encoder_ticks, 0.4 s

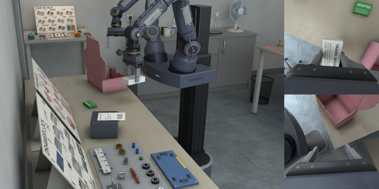R joints 22 -10 -14 131 11 50 -105, 277 -292 181, 23 40 -89, 87 -50 0, 90. L joints -17 28 -27 100 -10 52 6, 462 271 148, 1 1 -100, 14 -99 0, 56. Torso joints 534. Base. Camera 1228 1650 659, -48 -80 -35, -86 51 1
2301,1935,1890,3541,2174,2622,855,90,1857,2366,1735,3183,1938,2642,2118,56,534,0,0,2048

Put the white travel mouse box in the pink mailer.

2301,1936,1890,3541,2175,2621,854,90,1718,2377,1765,3253,1923,2621,2258,45,534,0,0,2048
